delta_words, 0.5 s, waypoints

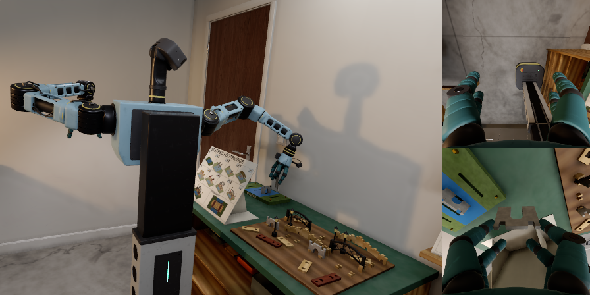R 312 403 1481, -35 94 0, 1 0 -100, 65, tips 19 -40 131, 19 42 131, -19 25 130, -19 -25 130. L -629 258 1421, 0 100 0, 86 0 51, 112, tips 19 66 131, 19 -66 131, -19 -66 131, -19 66 131. Base. Camera 567, 2 18 98, 100 -9 0

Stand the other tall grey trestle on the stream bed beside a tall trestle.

R left 19 down 8 away 100 cw 24 close 15t500512499i500482498m500498500r500502500 L near 1 tipaway 0 B500500500
